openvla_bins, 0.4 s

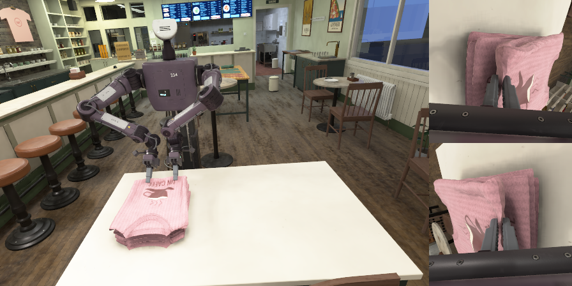R -330 188 1215, -2 95 -32, 3 32 95, 7. L -194 176 1216, 5 95 -32, -2 -32 -95, 6. Base. Camera 752, -7 -91 -42

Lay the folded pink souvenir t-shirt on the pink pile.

128 129 138 132 129 133 14 129 129 138 132 129 130 13 128 128 128
